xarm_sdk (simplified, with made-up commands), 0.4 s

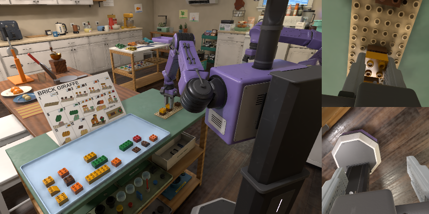R 355 -260 291, 0 0 -100, 0 -100 0, 94. L 574 148 46, 0 0 -100, -87 -50 0, 31. Base. Camera -465 564 618, 84 -29 -46, -34 -94 -2
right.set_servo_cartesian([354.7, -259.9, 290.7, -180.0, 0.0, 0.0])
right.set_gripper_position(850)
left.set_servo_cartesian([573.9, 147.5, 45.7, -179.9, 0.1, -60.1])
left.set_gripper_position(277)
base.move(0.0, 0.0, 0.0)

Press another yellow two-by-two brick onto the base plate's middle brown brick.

right.set_servo_cartesian([354.8, -259.8, 290.6, -180.0, 0.0, 0.0])
left.set_servo_cartesian([574.1, 147.3, 36.1, -179.9, 0.3, -60.1])
left.set_gripper_position(192)
base.move(0.1, 0.0, 0.0)
